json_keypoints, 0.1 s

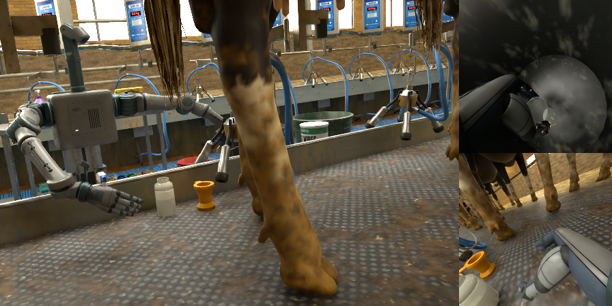R 702 -24 262, -21 84 -50, 97 24 0, 79, tips 15 0 122, 21 94 122, 3 95 123, -12 96 119, -28 95 102. L 208 788 89, 3 -34 -94, 19 -92 34, 48, tips 16 -14 122, 21 -76 123, 4 -79 123, -12 -71 119, -27 -72 108. Camera 1968 -396 664, -84 51 -21, 53 84 -9
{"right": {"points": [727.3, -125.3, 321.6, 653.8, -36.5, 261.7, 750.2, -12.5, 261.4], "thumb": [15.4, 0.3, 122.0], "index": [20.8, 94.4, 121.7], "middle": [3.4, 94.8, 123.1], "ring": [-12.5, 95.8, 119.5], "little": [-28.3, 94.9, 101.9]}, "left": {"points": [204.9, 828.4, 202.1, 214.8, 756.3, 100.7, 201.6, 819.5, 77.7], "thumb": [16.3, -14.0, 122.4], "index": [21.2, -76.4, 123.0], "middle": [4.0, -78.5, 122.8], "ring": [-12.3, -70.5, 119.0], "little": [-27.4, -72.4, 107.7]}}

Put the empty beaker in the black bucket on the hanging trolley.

{"right": {"points": [727.3, -125.4, 321.5, 653.6, -36.7, 261.7, 750.4, -12.5, 261.4], "thumb": [15.4, -0.4, 121.8], "index": [20.8, 94.3, 121.6], "middle": [3.5, 95.0, 123.1], "ring": [-12.4, 95.4, 119.4], "little": [-27.9, 95.0, 102.0]}, "left": {"points": [205.4, 828.1, 201.6, 215.5, 755.8, 100.0, 201.9, 820.8, 76.8], "thumb": [16.4, -11.9, 122.4], "index": [21.1, -78.4, 123.0], "middle": [4.0, -80.5, 122.9], "ring": [-12.3, -73.0, 119.0], "little": [-27.4, -74.4, 107.7]}}
